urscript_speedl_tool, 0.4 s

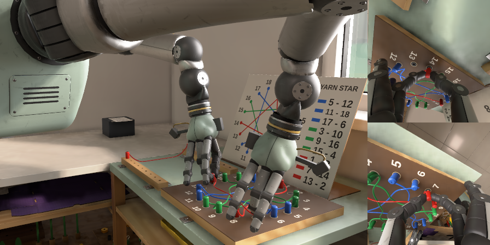R 142 266 611, -25 97 7, -50 -7 -86, 5, tips 0 -12 143, 23 79 144, 0 11 145, -23 79 144. L 71 265 805, 19 96 -20, 52 7 85, 5, tips 0 10 144, 23 -88 141, 0 -12 146, -23 -79 145. Base. Camera 313, 0 17 99, 100 0 0

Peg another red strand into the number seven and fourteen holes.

speedl(in_tool([0.004, -0.001, 0.017, 0.00, 0.00, 0.00]), a=5) # right
rq_move(255) # right
set_thumb([0.000, 0.001, 0.003]) # right
set_index([0.000, -0.003, 0.003]) # right
set_middle([0.000, 0.000, 0.000]) # right
set_ring([0.000, -0.003, 0.004]) # right
speedl(in_tool([0.004, 0.003, 0.019, 0.00, 0.00, 0.00]), a=5) # left
rq_move(255) # left
set_thumb([0.000, 0.000, 0.000]) # left
set_index([0.000, 0.005, 0.003]) # left
set_middle([0.000, 0.000, 0.000]) # left
set_ring([0.000, 0.000, 0.000]) # left
set_base([0.000, 0.000, 0.000])
